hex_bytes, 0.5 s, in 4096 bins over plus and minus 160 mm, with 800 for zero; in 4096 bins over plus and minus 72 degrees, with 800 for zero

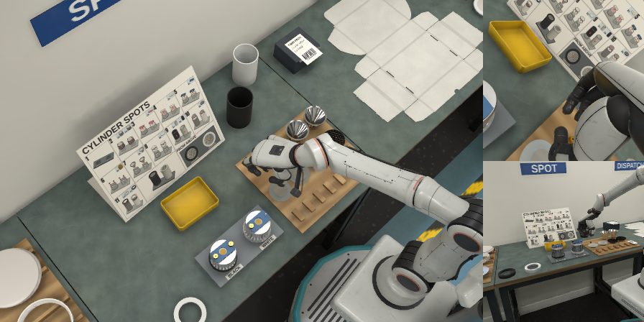R 135 1494 693, 1 100 1, -89 0 47, 12, tips 24 42 155, 25 90 157, 9 62 105, -14 57 94, -30 56 85. Base. Camera 1566, 4 89 45, 100 -4 0

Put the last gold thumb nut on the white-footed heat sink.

65885D8E68017FB5C9E8F800800800800800800800800800800800800800800800800800800
